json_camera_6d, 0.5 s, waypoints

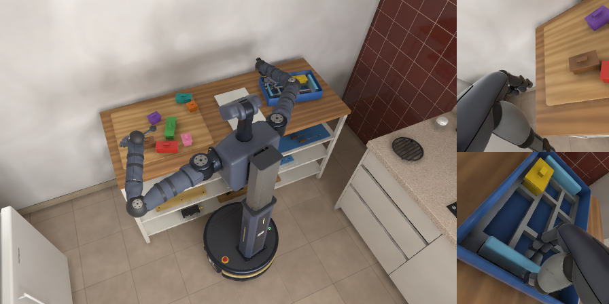R 279 -446 2241, -13 62 77, 97 -9 23, 19, tips 14 30 124, 23 63 125, 6 63 126, -10 43 56, -22 42 51. L -481 -11 1678, -1 61 79, 70 58 -43, 96, tips 15 12 123, 21 -106 124, 4 -106 125, -13 -107 122, -28 -104 102. Base. Camera 1572, 1 -61 -79
{"right": {"position": [0.279, -0.446, 2.241], "rotation": [-0.215, -0.776, 0.593, 0.969, -0.091, 0.231], "gripper": 0.019, "thumb": [0.014, 0.030, 0.124], "index": [0.023, 0.063, 0.125], "middle": [0.006, 0.063, 0.126], "ring": [-0.010, 0.043, 0.056], "little": [-0.022, 0.042, 0.051]}, "left": {"position": [-0.481, -0.011, 1.678], "rotation": [0.717, -0.547, 0.433, 0.697, 0.575, -0.428], "gripper": 0.096, "thumb": [0.015, 0.012, 0.123], "index": [0.021, -0.106, 0.124], "middle": [0.004, -0.106, 0.125], "ring": [-0.013, -0.107, 0.122], "little": [-0.028, -0.104, 0.102]}, "base": [0.000, 0.000, 0.000]}

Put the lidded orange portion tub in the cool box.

{"right": {"position": [0.253, -0.461, 2.208], "rotation": [-0.223, -0.776, 0.590, 0.966, -0.094, 0.243], "gripper": 0.028, "thumb": [0.015, 0.025, 0.124], "index": [0.023, 0.068, 0.125], "middle": [0.006, 0.068, 0.126], "ring": [-0.010, 0.041, 0.063], "little": [-0.021, 0.040, 0.057]}, "left": {"position": [-0.481, -0.011, 1.678], "rotation": [0.717, -0.548, 0.432, 0.697, 0.575, -0.427], "gripper": 0.096, "thumb": [0.015, 0.012, 0.123], "index": [0.021, -0.106, 0.124], "middle": [0.004, -0.106, 0.125], "ring": [-0.013, -0.107, 0.122], "little": [-0.028, -0.104, 0.102]}, "base": [0.000, 0.000, 0.000]}
